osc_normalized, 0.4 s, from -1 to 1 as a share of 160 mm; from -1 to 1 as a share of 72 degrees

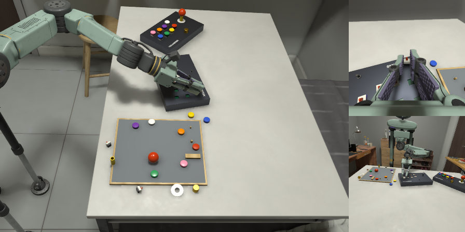R 859 22 74, 89 -16 -43, -18 -98 0, 13. Camera 649 -707 789, 13 64 -76, 99 -11 7

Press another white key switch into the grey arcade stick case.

[-0.001, 0.003, -0.066, -0.006, -0.016, 0.001, 0.56]
